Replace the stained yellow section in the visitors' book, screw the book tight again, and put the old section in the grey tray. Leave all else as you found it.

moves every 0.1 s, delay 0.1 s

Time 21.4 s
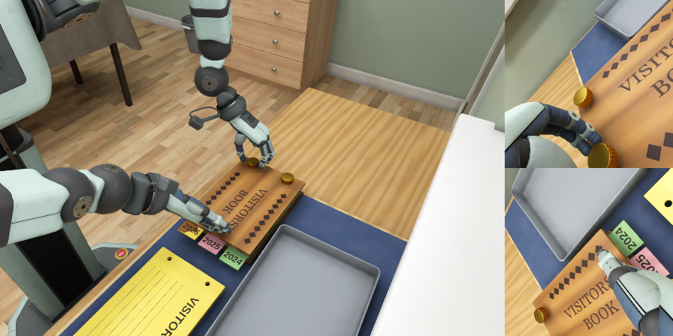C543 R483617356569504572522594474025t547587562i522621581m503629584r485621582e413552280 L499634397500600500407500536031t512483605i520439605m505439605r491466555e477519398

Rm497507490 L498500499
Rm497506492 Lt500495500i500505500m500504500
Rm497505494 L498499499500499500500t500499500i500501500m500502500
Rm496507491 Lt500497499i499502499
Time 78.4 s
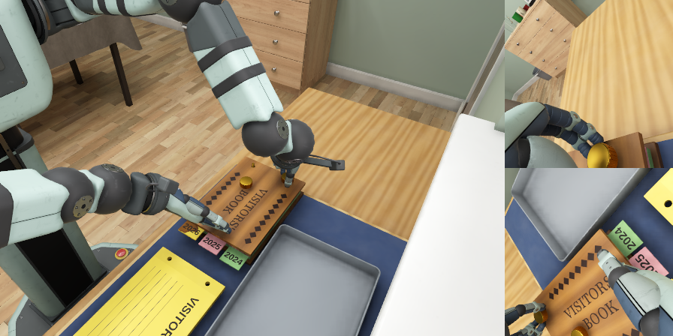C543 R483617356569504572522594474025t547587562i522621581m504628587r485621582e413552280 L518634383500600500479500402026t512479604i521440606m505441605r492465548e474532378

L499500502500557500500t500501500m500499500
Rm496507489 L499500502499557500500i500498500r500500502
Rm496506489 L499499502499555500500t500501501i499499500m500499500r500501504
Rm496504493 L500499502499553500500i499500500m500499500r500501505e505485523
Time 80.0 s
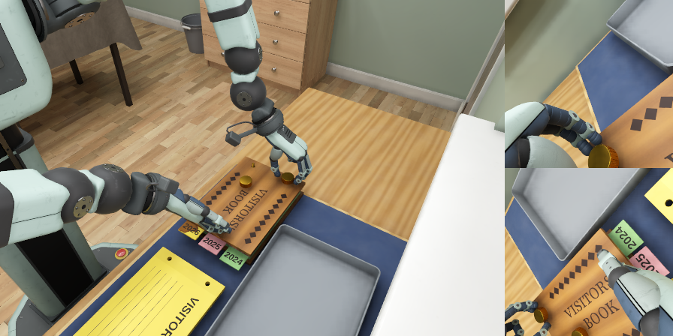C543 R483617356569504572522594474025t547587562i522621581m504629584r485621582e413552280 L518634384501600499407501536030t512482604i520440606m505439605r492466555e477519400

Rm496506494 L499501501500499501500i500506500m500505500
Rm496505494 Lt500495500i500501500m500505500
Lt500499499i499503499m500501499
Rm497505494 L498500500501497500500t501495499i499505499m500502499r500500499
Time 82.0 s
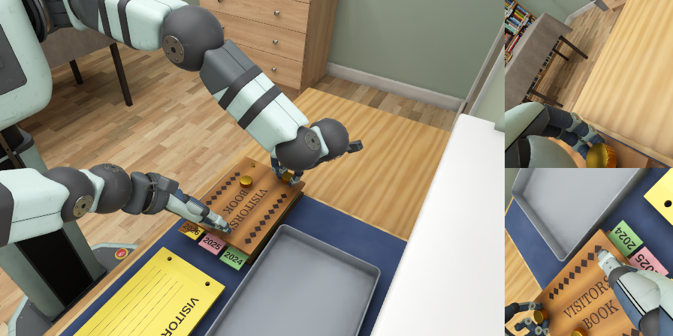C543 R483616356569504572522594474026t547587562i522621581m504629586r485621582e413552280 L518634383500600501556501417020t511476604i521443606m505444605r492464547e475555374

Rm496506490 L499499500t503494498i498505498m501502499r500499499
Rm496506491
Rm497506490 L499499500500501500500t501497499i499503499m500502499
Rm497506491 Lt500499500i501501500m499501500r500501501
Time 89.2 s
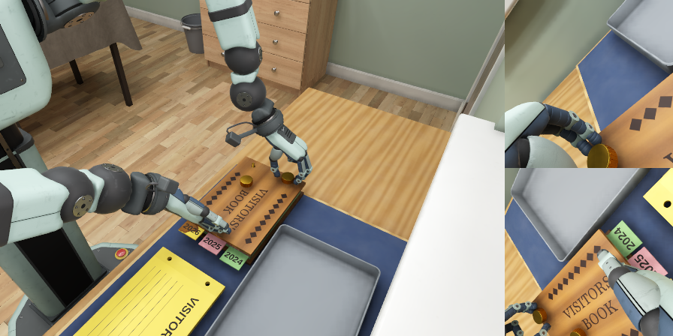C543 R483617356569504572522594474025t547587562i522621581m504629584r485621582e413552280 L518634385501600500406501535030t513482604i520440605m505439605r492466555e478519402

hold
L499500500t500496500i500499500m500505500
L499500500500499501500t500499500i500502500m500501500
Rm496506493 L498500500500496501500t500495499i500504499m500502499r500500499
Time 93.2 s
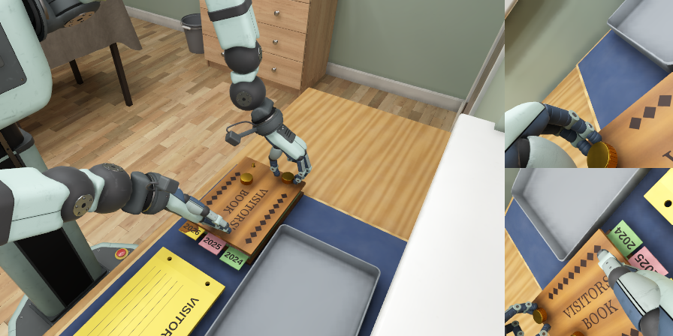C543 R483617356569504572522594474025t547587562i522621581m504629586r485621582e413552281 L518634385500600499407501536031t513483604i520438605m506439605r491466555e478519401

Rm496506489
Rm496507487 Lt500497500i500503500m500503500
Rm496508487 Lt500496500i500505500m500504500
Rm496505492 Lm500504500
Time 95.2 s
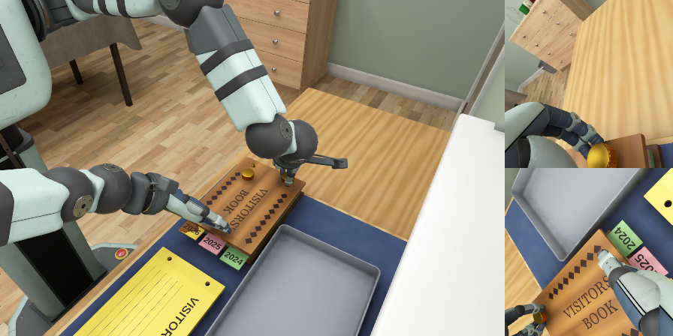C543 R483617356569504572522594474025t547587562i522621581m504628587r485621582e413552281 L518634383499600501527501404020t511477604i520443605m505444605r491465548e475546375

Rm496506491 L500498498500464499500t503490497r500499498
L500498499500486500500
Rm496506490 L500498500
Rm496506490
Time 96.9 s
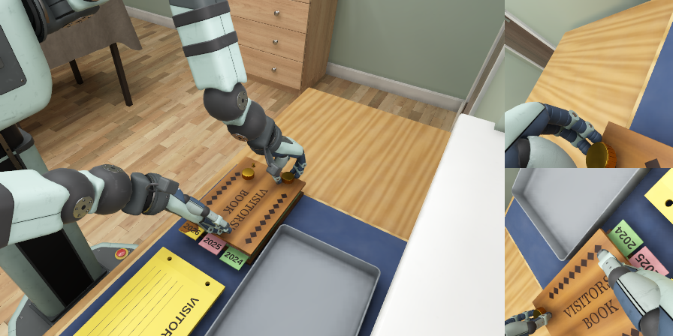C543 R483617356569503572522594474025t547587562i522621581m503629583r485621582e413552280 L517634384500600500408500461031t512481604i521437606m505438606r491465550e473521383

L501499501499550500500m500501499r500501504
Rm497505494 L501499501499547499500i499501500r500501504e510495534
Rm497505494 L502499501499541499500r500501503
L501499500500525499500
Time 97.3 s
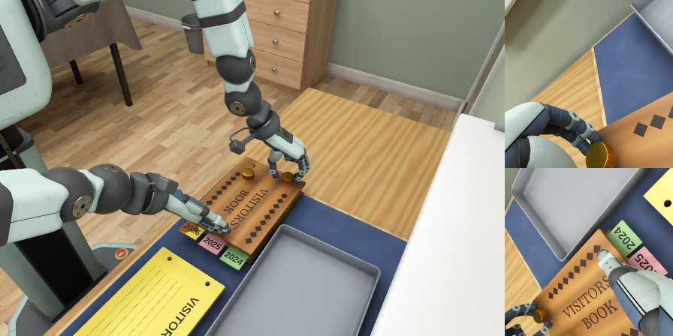C543 R483617356569504572522594474025t547587562i522621581m504629584r485621582e413552280 L517634385500600500404500527031t512482605i520438606m505439605r491466554e476518397

Rm496505494
Rm496505495
Rm496504495
Rm496504495 Lt501498500i500503500m500501501
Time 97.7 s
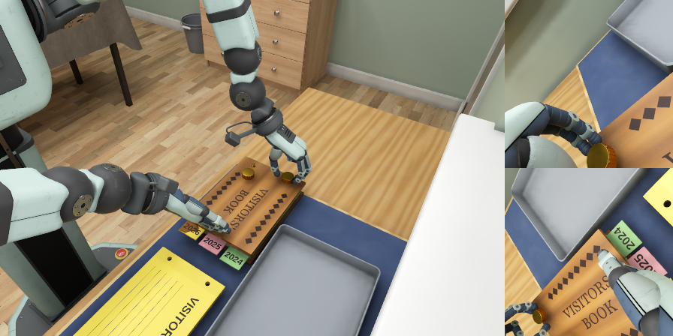C543 R483617356569504572522594474025t547587562i522621581m504628586r485621582e413552280 L518634384501600500406500535031t512482605i520438606m505439605r491466555e477519398

Rm496505493 L500500500t501495500i500506500m500504501
Li500506500m500505500
Lt500495500i500502500m500506500
L499500500t500498499i500503499m500501499
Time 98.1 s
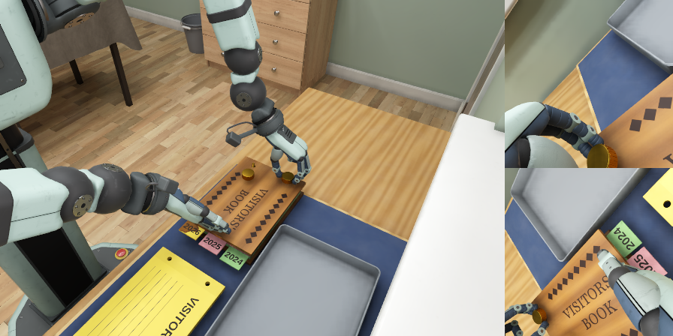C543 R483617356570504572522594474025t547587562i522621581m504628586r485621582e413552280 L518634384501600500406500535023t513478605i520442606m505443606r491466555e477519398

Lt500493498i500506498m500503498r500499499
L499500500500495500500t501489497i499508498m500505498r500500497
Rm497505494 L498500500500479501500
L497500499500463501500t501489497i499508498m500505498r500500498
L497499499501454500500r500500498
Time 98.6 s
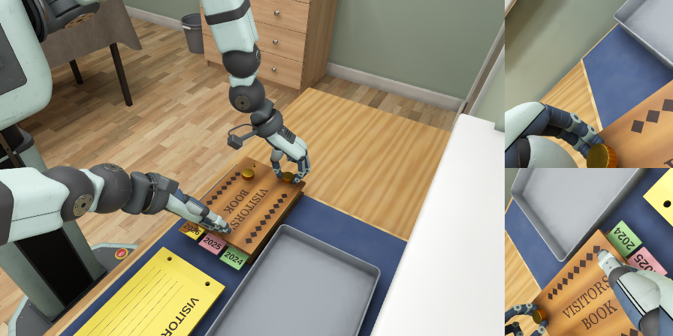C543 R483617356570504572521594474025t547587562i522621581m504629586r485621582e413552280 L518634384499600499401500515020t512476604i520443605m506444605r491466552e475519392

Rm496505494 L498499499501449500500m499506498r500500498
L498499499501446500500t503490498r500500498
L499499498501443499500
Rm496504494 L499499498501442499500r500499498
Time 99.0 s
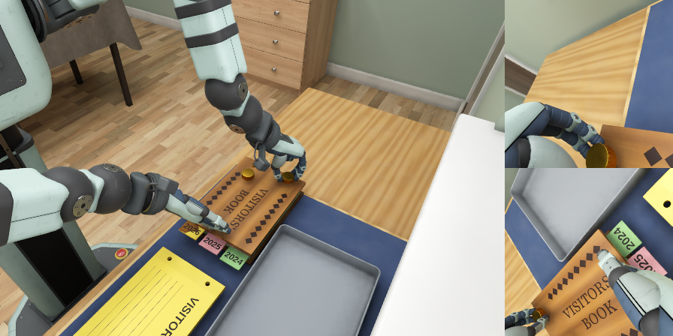C543 R483617356569504572522594474025t547587562i522621581m504629586r485621582e413552281 L518634384500600500418500443020t512476604i521443605m505444605r491466550e472524380

Rm496504495 L499499498501443500500
Rm496505494 L500499498501443501500
Rm496506493 L500499498501443500500r500499499
L500499498500442500500
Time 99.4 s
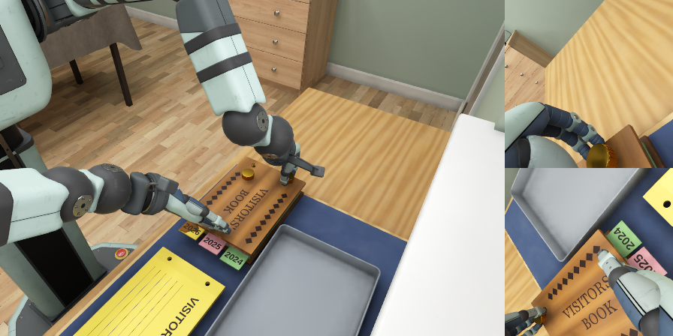C543 R483617356569504572522594474025t547587562i522621581m504628587r485621582e413552281 L518634383500600501488501401020t512476604i521443605m505444605r491465548e474538376

Rm496506491 L501499499500442500500
Rm496506492 L501498498500456500500
L500498497500480500500
Lt504490497i498509498r500499499
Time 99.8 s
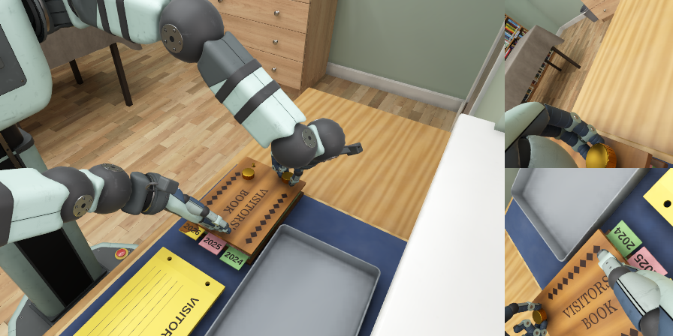C543 R483617356569504572522594474025t547587562i522621581m504629586r485621582e413552281 L518634383500600501556501417020t512476604i521443606m505444605r491464548e475555374

hold
Rm496505493
Lt500495499i499505499m500503499
Rm496505493 Lt499500500i500501500m500499500r500501501
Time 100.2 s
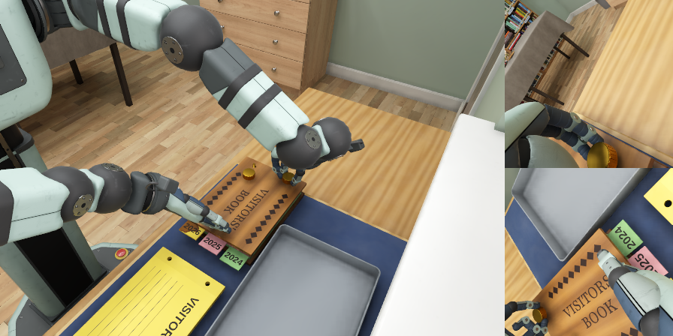C543 R483616356569504572522594474026t547587562i522621581m504629586r485621582e413552281 L518634382500600501557501418020t514476604i520442606m505444605r491463547e474555374

L500499501500513500500t499501500i501500500
Re500503500 L499499501499535500500i500500499m500499500e501468502
L498498501499550500500t500501500i500500499
Rm496505493 L498498500499556500500t500501500i500499500m500499500
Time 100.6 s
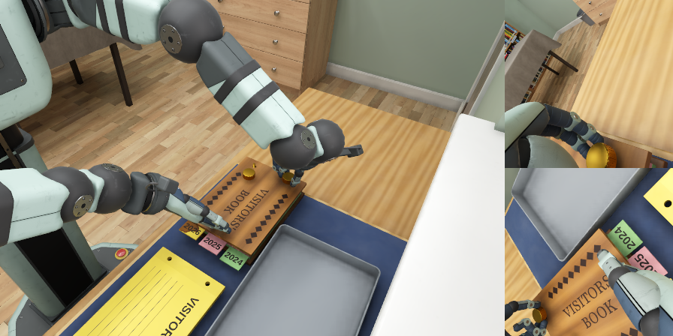C543 R483616356569504572522594474025t547587562i522621581m504629586r485621582e413552280 L518634382500600500528500404023t513477604i521440606m504442605r491464548e475543376

L498499500499557499500t500504500i500496500m500496500
L499500501499557499500m500495500
L499500502500557500500
L499500502500556500500t500502500i499500500m500500499r500500502
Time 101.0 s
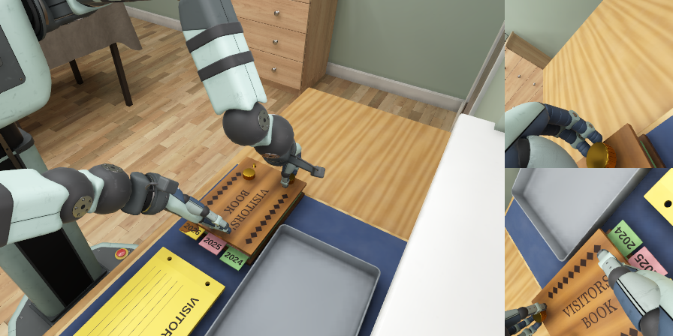C543 R483617356569504572522594474025t547587562i522621581m504629586r485621582e413552280 L518634383500600500447500415031t513481604i521437605m504438605r491464548e474527380

Rm496505493 L499500502499556500500m500501500r500501504e498479516
L499500502499555500500t499502500i500501500m501501500r500502505
Rm496505492 L500499502499552499500i500501500r500501504
Rm496506491 L501499502499549499500r500500503
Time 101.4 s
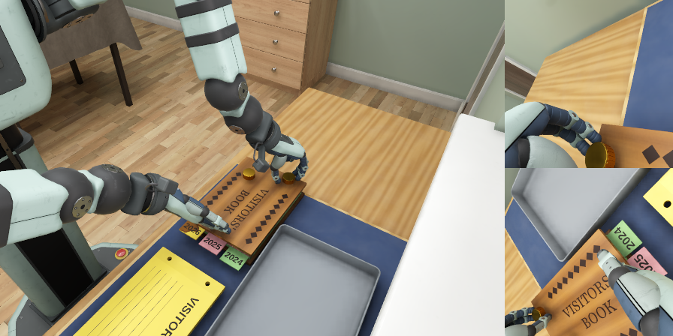C543 R483617356569504572522594474025t547587562i522621581m504628586r485621582e413552280 L518634383499600500402499481032t513482604i520437605m505438605r491466552e475519390

Rm496506491 L502499501499546500500r500500502
L502499500499531499500r500500502
Rm496506491 L501499500499513499500
Rm496507491
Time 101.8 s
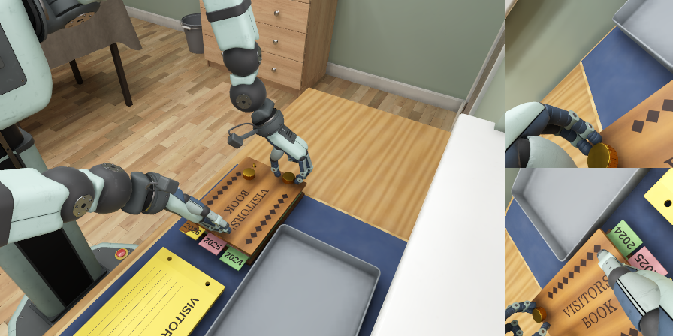C543 R483617356569504572522594474026t547587562i522621581m504629584r485621582e413552280 L518634384501600500406501534032t512483604i520438605m505438605r491466555e477519401

Rm496507490
Rm496507491 Lt500499500i500502500m500501500
Rm496506492 Lt500496500i500505500m500504500
L499500500t500495500i500506500m500505500
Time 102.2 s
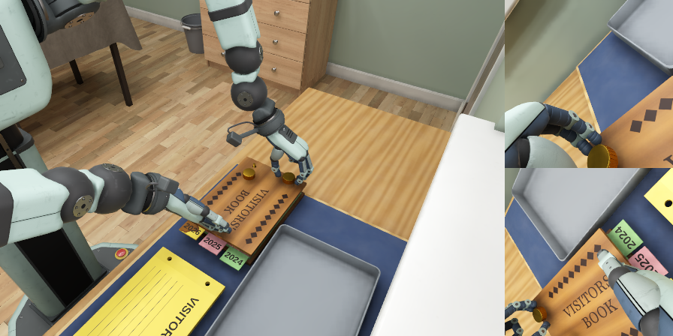C543 R483616356569503572522594474026t547587562i522621581m504629584r485621582e413552280 L518634384500600500406501535031t513483604i520439605m505439605r491466555e477519401

Rm495504494 Li500506500m500505500
L499500500500499500500t500496500i500501500m500504500
Rm495504495 Lt500499500i499502499m500501500
L498500500500498500500t501495499i499505499m500502499r500500499
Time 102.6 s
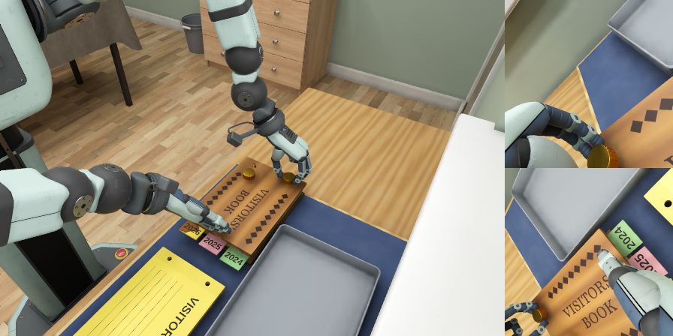C543 R483617356569504572522594474025t547587562i522621581m504628585r485621582e413552280 L518634384500600499406501535023t513479604i520443606m505443606r491466555e478519401

L498500500501485501500t501492498i499506498m500504498r500500497
L497500500501467501500
Rm495505493 L497500499501456500500t501492498i499507498r500500498
L497500499501450500500t501492498m499505499r500500498
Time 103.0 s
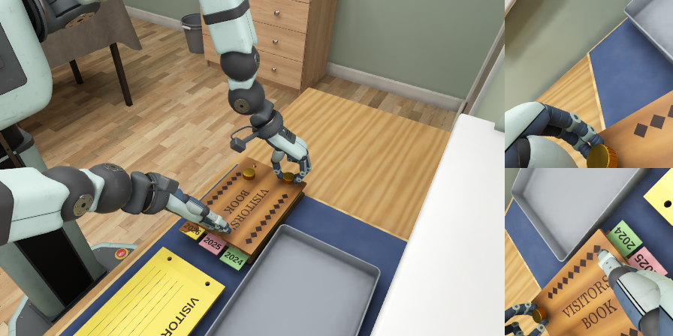C543 R483617356570504572522594474025t547587562i522621581m504629586r485621582e413552280 L518634384500600500400500504021t512477604i520443605m506443605r491466553e475519392

L498499499501446500500t502491497i499508498m499506498r500500498
Rm496505493 L498499498501444500500t502491498r500500498
L498499498501443499500r500500498
Rm496505494 L499499498501442499500r500499498
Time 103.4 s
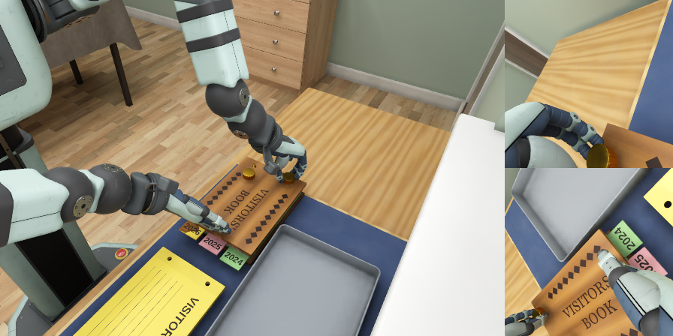C543 R483617356569504572522594474025t547587562i522621581m503628586r485621582e413552280 L518634383500600500427500432020t512476604i520443605m505444605r491466550e474526381

Rm496504495 L499499498501442500500
Rm496505494 L500499498501442500500r500499498
Rm496505493 L500499498501443500500
L500499499500445500500
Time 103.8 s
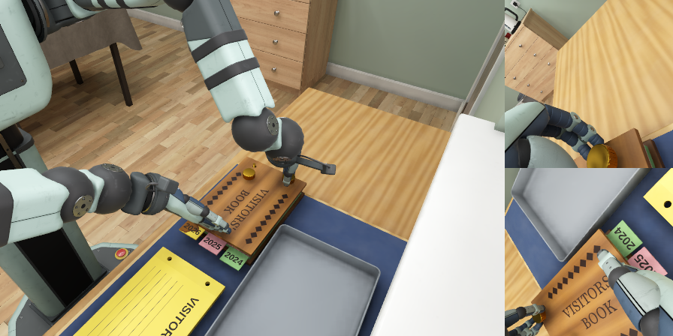C543 R483617356569504572522594474025t547587562i522621581m504629586r485621582e413552280 L518634383500600501503501400020t511477604i520443605m505444605r491465548e475543376

L500499498499451500500
L500498497500471500500e498524496
Rm496505494 L499498498500490500500t504491497r500499499
L499498499
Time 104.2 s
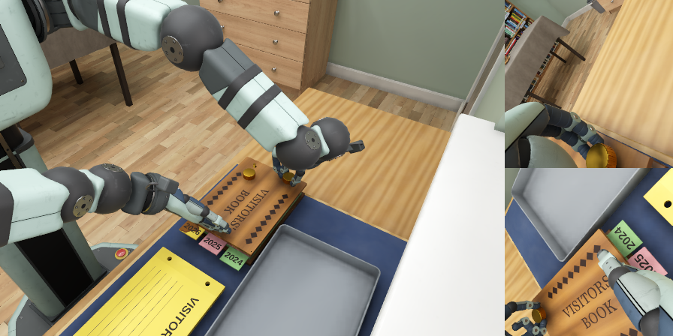C543 R483617356569504572522594474025t547587562i522621581m504629585r485621582e413552280 L519634382500600501556501417020t512476604i520442605m505443605r491465547e475554374

Rm496505494
Rm496505493 Lt501494499i499507499m500504499
Rm496505494 Lt500498500i500502500m500501500
Rm496504495 L500498500500505500500t499500500i500500499m500499500
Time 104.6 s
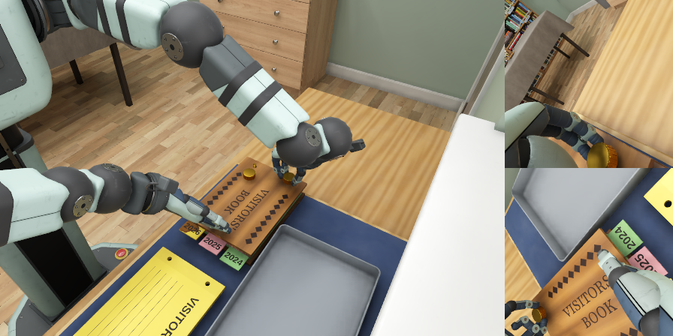C543 R483617356569504572522594474026t547587562i522621581m504629586r485621582e413552280 L518634382500600500557500418021t513476604i521442606m505444605r491464547e475554374

L499499501500524500500t500501500i500500499
Rm495504494 L498499501500544500500t500501500i499500500
Rm496503495 L498498500499554500500t500501500i500499500m500499500
Rm496503496 L498499500499557500500t500503500i500497500m500497500
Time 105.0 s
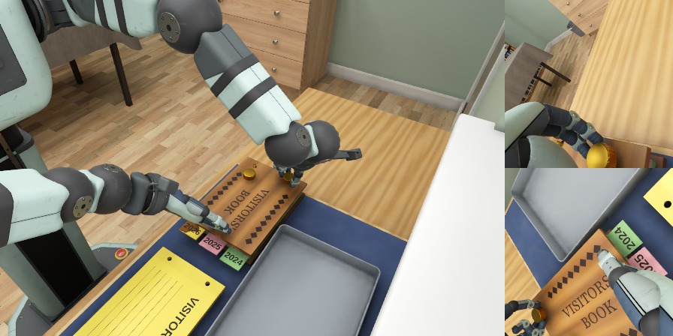C543 R483617356569504572522594474025t547587562i522621581m503628587r485621582e413552280 L518634382500600501518501402024t513477604i520440605m505442605r491464547e475540375

Rm496507491 L498499501499558500500
Rm496507490 L498500502499557499500m500498499
L499500502499556499500i499500500m500499500r500501501
L499500502499556500500t500502500r500501504
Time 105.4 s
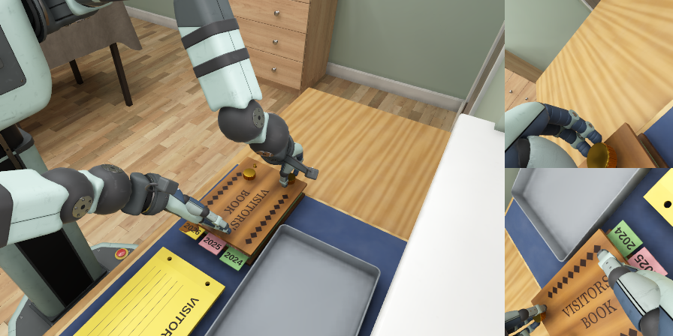C543 R483617356569504572522594474025t547587562i522621581m504629587r485621582e413552280 L518634382500600500438500422029t513480604i521438605m505439605r491464547e473525379

Rm496503495 L499500502499555500500r500501504
Rm496506490 L500500502499554500500t500502500m501500500r500501505
Rm496503494 L501500502499551499500t500502501r500501504e509490532
Rm496507489 L501499501499547499500r500501504
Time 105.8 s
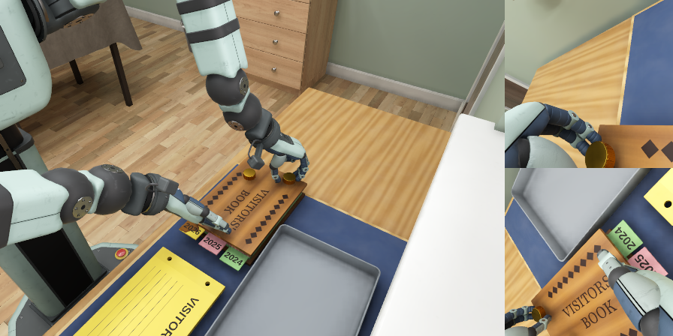C543 R483617356569504572522594474025t547587562i522621581m503628587r485621582e413552280 L518634383499600500400499491031t513482604i520438605m505438605r491465552e475519391

Rm496507489 L501498500499539499500
Rm496507488 L501498500499522499500
Rm496503493
Rm496506489 L500500499500501500500
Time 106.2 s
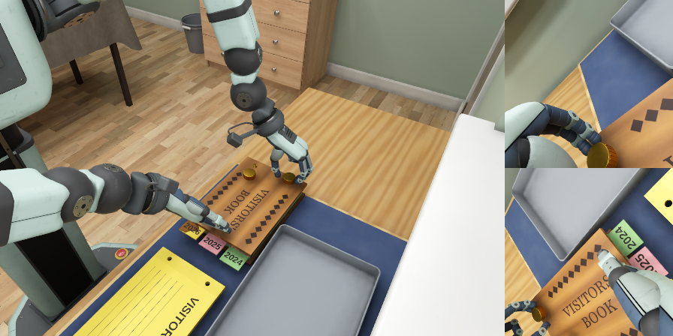C543 R483616356569504572522594474026t547587562i522621581m504629586r485621582e413552280 L518634384501600499406501535032t513483605i520438605m506439605r491466555e477518399

Rm496505489
hold
Lt500496500i500502500m500503500
Lt500494500i500505500m500505500
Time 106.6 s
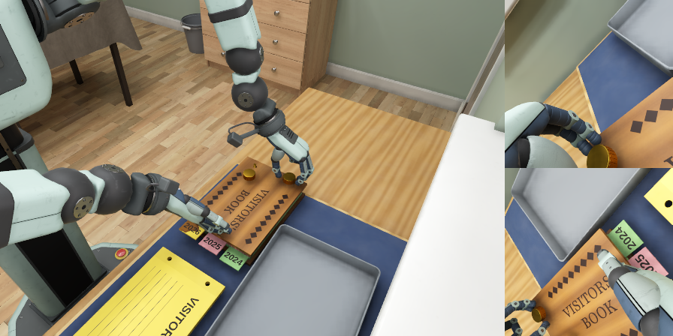C543 R483617356569504572522594474025t547587562i522621581m503628583r485621582e413552280 L519634384500600499406501535032t513483605i520438605m506439605r491466555e477519399

L499500500t500494500m500505500
Rm496506493 L499500500t500495500i500505500m500505500
Rm496506494 L498500500500499500500t500498499i500501500m500501500
Lt500493498i500502499m500502499r500500499
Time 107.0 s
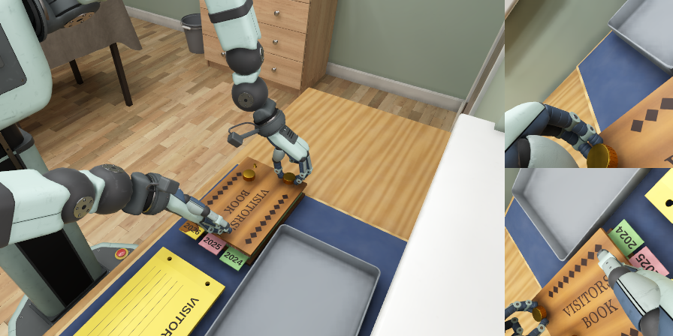C543 R483617356569503572522594474025t547587562i522621581m503628583r485621582e413552280 L519634384500600499406501535022t513478605i520442606m506443606r491466555e477519399

Rm497506494 L498500500501493500500t501489497i499505499m499505498r500500497
Rm497506494 L498500500501476501500t501488497i499506499
L498499499501461501500i499507499m500507498r500500498
Rm496505494 L498499499501453500500i499508498r500500498
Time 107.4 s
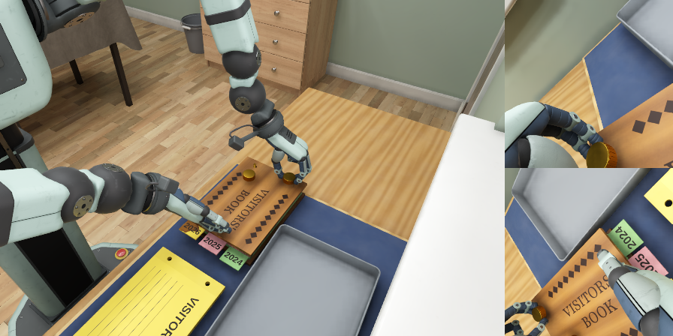C543 R483617356569504572522594474026t547587562i522621581m504629584r485621582e413552280 L518634384499600500401499512020t512475604i520441606m505444605r491466552e475519392

Rm496505494 L498499499501448499500r500500498
Rm496505494 L499499498501445499500t503489497r500500498
Rm496505494 L499499498501443500500
L500498498501443500500r500499498
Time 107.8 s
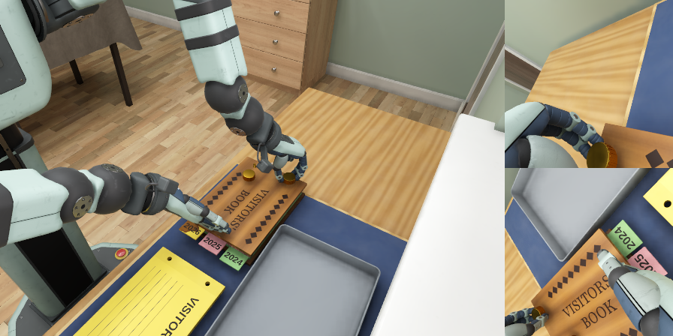C543 R483617356569504572522594474025t547587562i522621581m504629586r485621582e413552280 L518634383500600500420500440020t512476604i520442605m506444605r491466550e473525380

L500498498501443500500
Rm496506493 L501498498501443500500
L501498498500442500500r500499498
Rm496506492 L501499499500444499500
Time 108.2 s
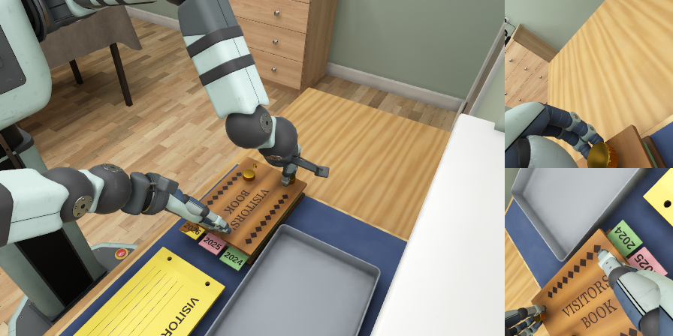C543 R483617356569504572522594474025t547587562i522621581m504629586r485621582e413552280 L518634383500600501492501400020t512476604i520442605m506444605r491465548e475539376

Rm496506491 L502499499500447499500
Rm496506492 L501498499500460500500e499538496
L500498499500481500500
L500498500500495500500
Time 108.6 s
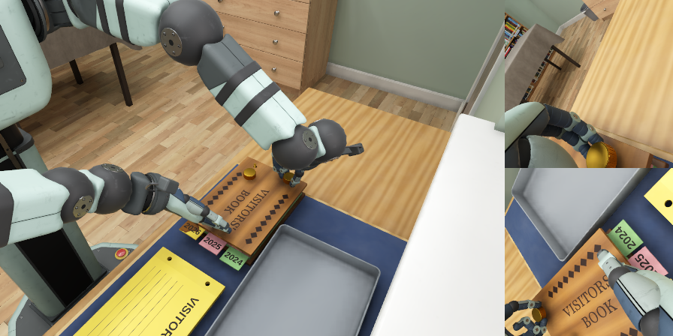C543 R483617356569504572522594474025t547587562i522621581m504629586r485621582e413552280 L518634382500600500556500417020t512476604i520442605m506444605r491464547e475554374

Rm496506491 Lt504491498m499505498r500499500
Lt504492498i499506499
L500498500500501500500t502496499i499503499m500502499
Rm496506492 Lt499500500i500501500m501500500r500501500
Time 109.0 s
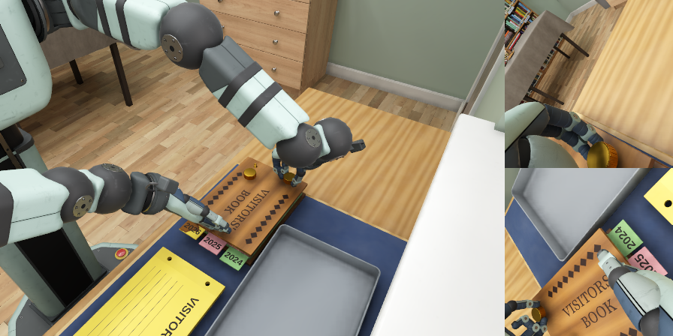C543 R483617356569504572522594474025t547587562i522621581m504629585r485621582e413552280 L519634382500600501557500418020t513476604i520442605m505444605r491463547e474554374

L500499501500514500500i500500499m501499500
L499499502499536500500t499501500i500499500
L498499502499552500500m500499500e500453505
L497499501500556500500t500501500i500499500m500499500
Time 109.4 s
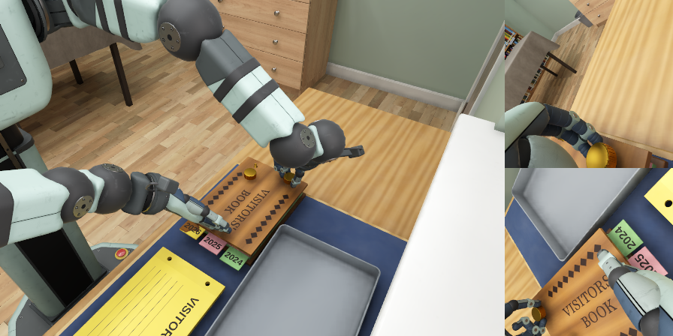C543 R483617356569503572522594474025t547587562i522621581m504629586r485621582e413552280 L519634382500600500515500401024t512478604i520440605m506442606r491464547e475542375

L497499501500557499500t500504500i500497500m500496500
L498500502499557500500
L498500502499557500500t500504500i500499500r500501502
L499500502499557500500t501502500r500501504
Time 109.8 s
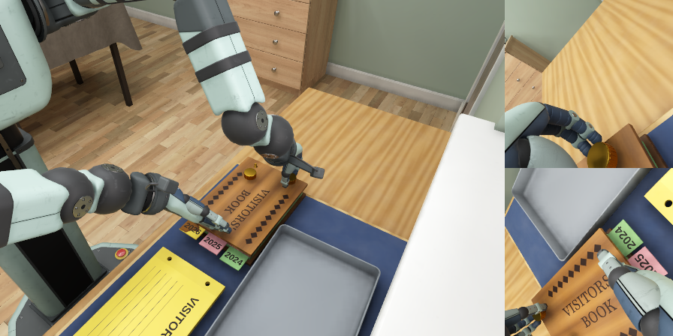C543 R483616356569503572522594474026t547587562i522621581m504629586r485621582e413552280 L518634383500600500436500423031t512481604i520438605m506438606r491465547e472526378

L499500502499555500500r500500505
L500500502499554500500t501501500r500501505
L500499502499552499500r500501504
L501499501499549499500r500501503e510494533
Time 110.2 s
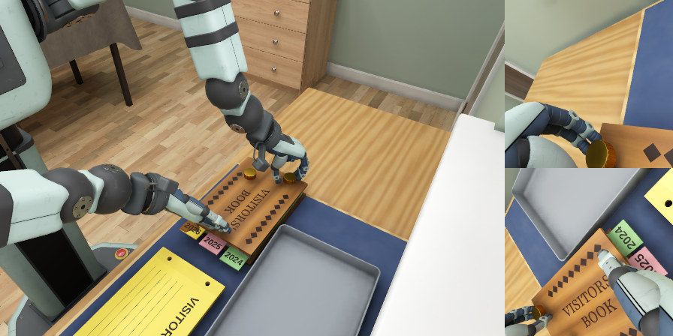C543 R483616356569503572522594474026t547587562i522621581m504629586r485621582e413552280 L518634383499600500401499483032t513482604i520438605m506438606r491466553e474519388

L502499501499544499500
Rm495505492 L502499500499529499500
hold
hold
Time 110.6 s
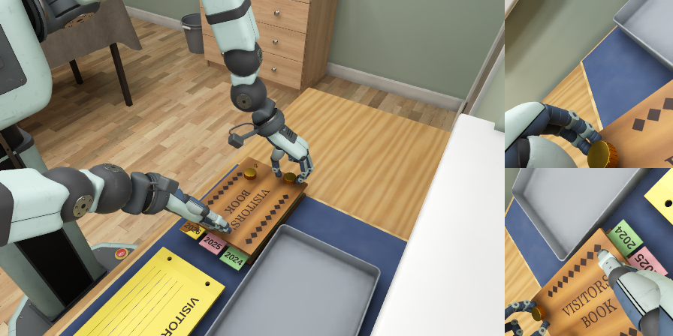C543 R483617356569504572522594474025t547587562i522621581m504629585r485621582e413552280 L519634384500600499406501535032t513483604i520438605m506438606r491467555e477519398

Rm495506492
Rm496507491 L499499500500500500500t500499500i500501500m500502500r500500501
L499499500t500495500i500505500m500506500
L499499499
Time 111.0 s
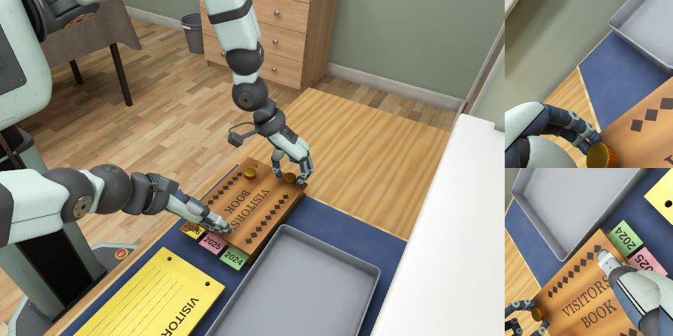C543 R483617356569503572522594474025t547587562i522621581m503629585r485621582e413552280 L519634384500600500406500535031t513482604i520439605m506439606r491467555e477519398

Rm496506492 Lt500496500i500505500m500506499
Lt500500499i499501500m500502499
Rm496506493 Lt500496499i499502499m500503498r500500499
L498499499500497500500t501491498i499505499m499505498r500500497
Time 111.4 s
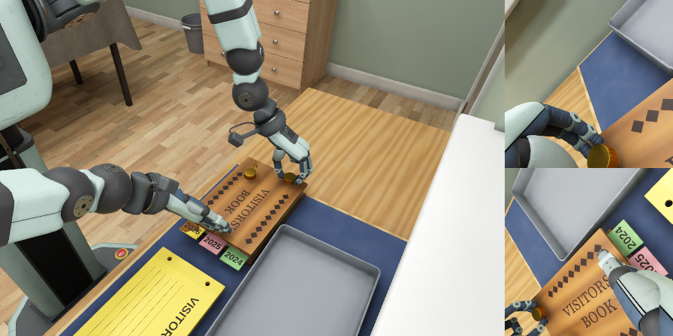C543 R483617356569504572522594474025t547587562i522621581m504629585r485621582e413552280 L519634384500600499406500535024t513479604i520442606m506443606r491467556e477519398

Rm496505493 L497499499500482500500t501489498i499506499m499507498
L497499499501464501500r500500497
L497499499501454501500t501490497i499508498
Rm495505494 L498499498501448500500m500508498r500500498
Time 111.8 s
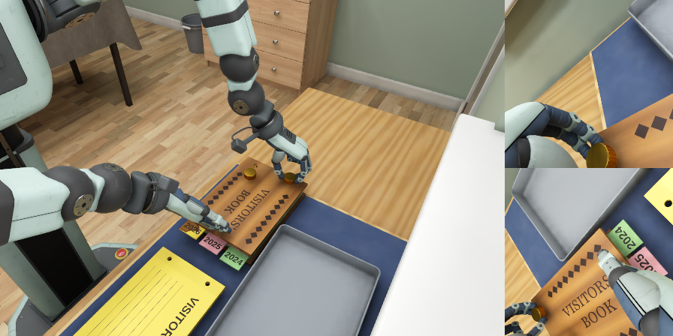C543 R483617356569504572522594474025t547587562i522621581m504629585r485621582e413552280 L519634383499600500400499501020t512476604i520442606m505444605r491466552e474519388

Rm496506493 L498499498501445499500m500508497r500500498
L498499498501444499500t502491498r500500498
Rm496506492 L499499498501443500500
L499498498501443500500r500499498
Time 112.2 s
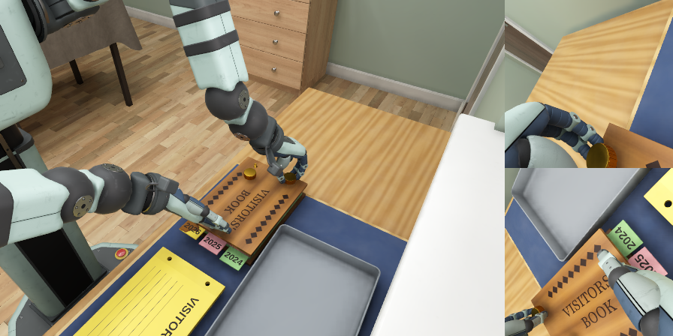C543 R483616356569504572522594474025t547587562i522621581m504629586r485621582e413552280 L518634383500600500430500429020t512476604i520442605m505444605r491466550e472527378

Rm496506492 L499498498501442500500
L500498498501442500500
L500498498501442500500
L501498499501444500500t502489497i499506499m500506498r500499499
